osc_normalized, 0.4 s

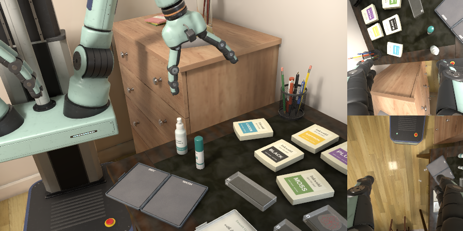R 532 2 339, 0 0 -100, 0 100 0, 152, tips 0 -92 177, 15 90 178, -15 90 178. L 431 502 247, -1 34 -94, 0 -94 -34, 152, tips 0 92 177, 15 -91 178, -15 -91 178. Camera 1187 211 589, -83 22 -51, 30 95 -9

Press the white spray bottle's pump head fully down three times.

[0.000, 0.000, 0.000, 0.000, 0.000, 0.000, -1.00, 0.000, 0.000, 0.000, 0.000, 0.000, 0.000, 0.000, 0.000, 0.000, 0.039, -0.017, -0.128, 0.083, -0.009, -0.003, -1.00, 0.000, 0.000, 0.000, 0.000, 0.000, 0.000, 0.000, 0.000, 0.000]
